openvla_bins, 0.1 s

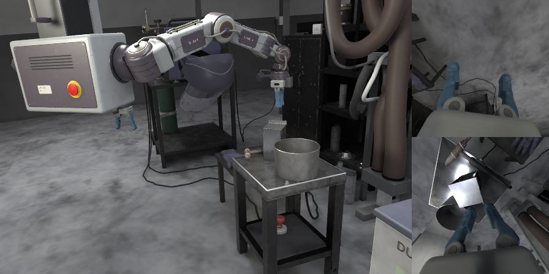R 278 -128 1163, 8 95 32, 47 -31 82, 16. L -354 -45 1369, 7 95 32, -93 -5 37, 72. Base. Camera 932, -7 -95 -32

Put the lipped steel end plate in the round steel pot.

128 128 128 128 128 128 56 128 128 128 128 128 128 255 128 128 128
